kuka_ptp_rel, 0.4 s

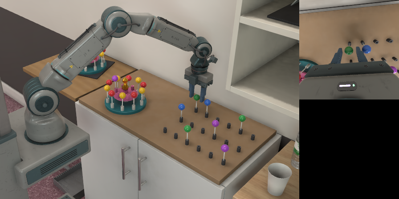R joints 22 45 -11 74 9 62 -36, 604 -296 99, 0 0 -100, 2 -100 0, 44. Torso joints 460. Base. Camera -565 -1136 976, 61 58 -53, 69 -72 1

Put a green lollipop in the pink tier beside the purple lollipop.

PTP_REL {A1 0.03, A2 0.12, A3 0.02, A4 0.06, A5 0.01, A6 -0.18, A7 -0.03}
